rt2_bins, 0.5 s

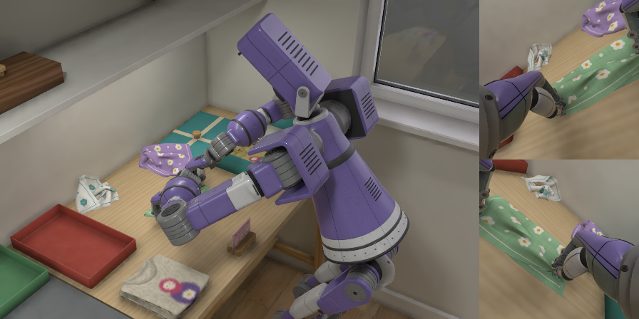R 539 -47 18, 1 0 -100, 99 14 1, 0, tips 12 39 124, 22 47 124, 2 49 126, -13 47 122. L 518 156 19, 1 0 -100, -100 -3 -1, 0, tips 16 -39 125, 21 -52 126, 6 -48 125, -13 -47 121. Base. Camera -515 1331 1281, 44 -70 -55, -85 -53 0

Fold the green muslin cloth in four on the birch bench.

0 124 127 128 128 128 128 205 125 90 141 130 160 137 128 152 132 127 145 128 126 128 127 128 128 128 228 124 165 141 129 101 135 128 107 133 128 116 128 128 128 128
